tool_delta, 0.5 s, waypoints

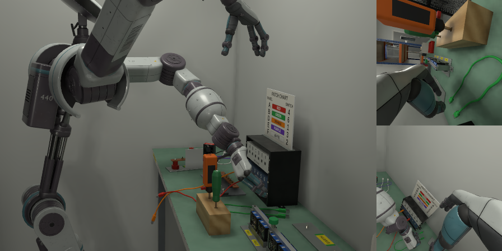R 182 14 1364, 0 100 0, 86 0 50, 119, tips 21 -14 152, 30 130 154, 6 130 155. L 275 505 1368, 72 69 -11, 15 0 99, 7, tips 22 -38 153, 23 -77 155, 8 -54 93. Base. Camera 1470, 0 19 98, 100 -2 0

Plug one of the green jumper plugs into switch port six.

R500500500500500500500 L478477565508501509499t500500500i500500500m500500500 B500500500
